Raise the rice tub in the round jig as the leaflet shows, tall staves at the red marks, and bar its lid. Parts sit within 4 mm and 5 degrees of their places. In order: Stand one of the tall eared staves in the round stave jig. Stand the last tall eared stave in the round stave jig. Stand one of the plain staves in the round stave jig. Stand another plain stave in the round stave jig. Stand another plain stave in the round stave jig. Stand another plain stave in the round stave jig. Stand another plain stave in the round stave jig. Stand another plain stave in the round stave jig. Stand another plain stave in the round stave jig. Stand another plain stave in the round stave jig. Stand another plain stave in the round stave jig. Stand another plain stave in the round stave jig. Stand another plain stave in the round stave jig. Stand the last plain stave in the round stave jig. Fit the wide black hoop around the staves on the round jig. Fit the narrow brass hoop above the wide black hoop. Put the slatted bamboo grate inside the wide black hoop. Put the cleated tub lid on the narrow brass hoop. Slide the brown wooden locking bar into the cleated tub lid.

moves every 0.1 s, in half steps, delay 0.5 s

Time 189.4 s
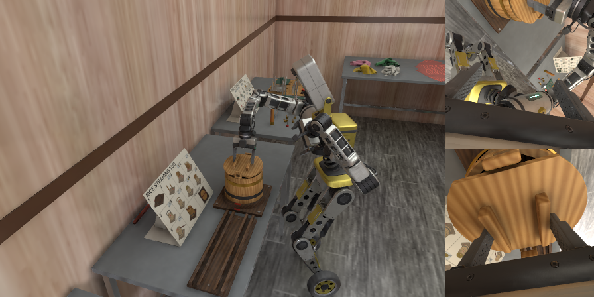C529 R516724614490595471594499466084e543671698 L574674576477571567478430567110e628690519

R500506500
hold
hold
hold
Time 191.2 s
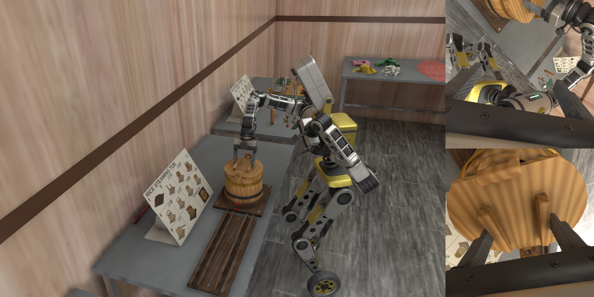C529 R517728614488593465594499466084e542673702 L574674576477571567478430567110e628690519

R500502500
hold
R501488504
R506464513
R497450526
R479452535
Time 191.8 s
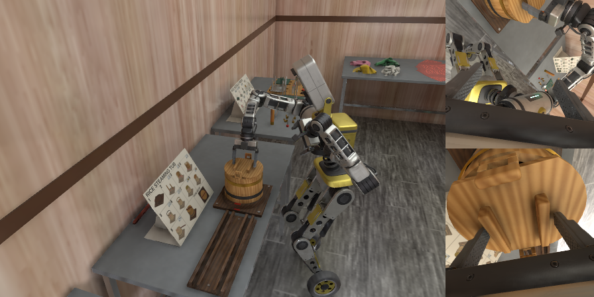C529 R517728614488593465594499466104e542673703 L574674576477571567478430567110e628690519

R453468546496504501500
R424484555493508504500
R407498561491510505500
R402502565489512505500
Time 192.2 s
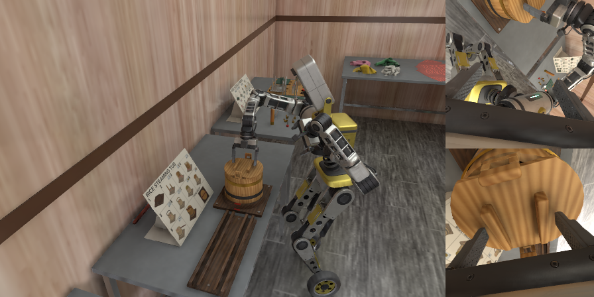C529 R517723616488593465594499466104e543670705 L574674576477571567477430567110e628690519

R402502565489512505490
R402500565489512505500
R403500562489512505500
R405500560490510507500
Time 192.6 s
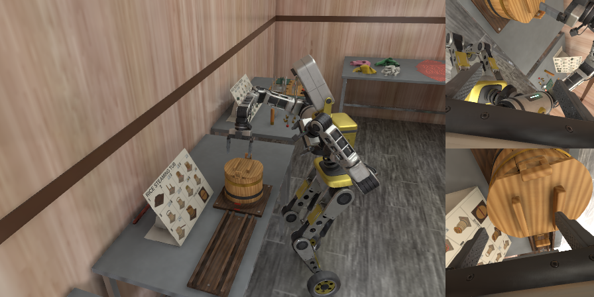C529 R505717626485591462593500463104e543672713 L574674576477571567478430567110e629690519

R419500552491508507500
R442500539495508504500
R467500522497506503500
R486500508
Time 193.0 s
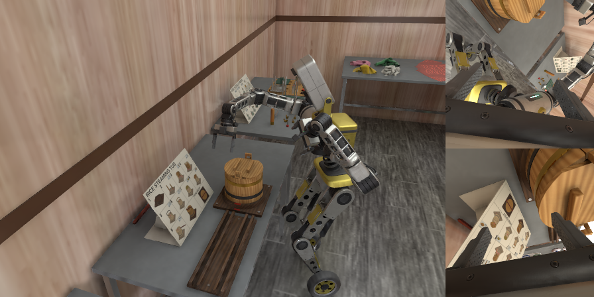C529 R484718640479588457589499455094e542678719 L574674576477571567477430567110e629690519

hold
hold
hold
hold
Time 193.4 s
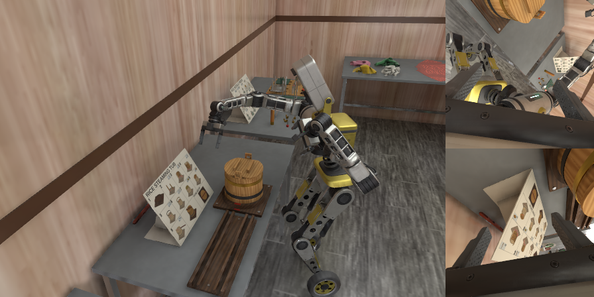C529 R469718650473584453586499450094e542681718 L574674576477571567477430567110e629690519

R501500502 B500500501
B500500502
R501500502 L502500499 B500500503
R501500504 L503500497 B500500504
R500500506 L503500497500498500500 B500500505
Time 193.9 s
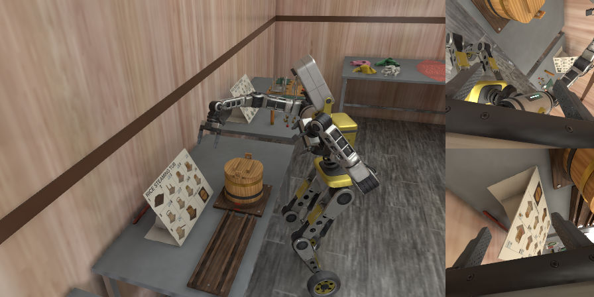C529 R468718651472584453586500449094e542681718 L574674576477571567477430567110e628690519

R498500509500502500500 B500500505
R499500511 L502500499 B500500506
R500500515500502500500 L502500499 B500500507
R500498515500504500500e506492515 L503500497 B500500509
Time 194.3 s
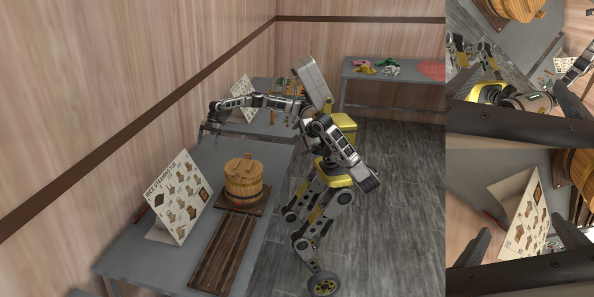C529 R468718650473584453586500450094e541681718 L575675575477571566477430567110e630690519

R500500515 L503500497500498500500 B500500510
R500500516500502500500 B500500510
R500502523500504500500 L502500499 B500500511
R501500525500504500500 B500500512
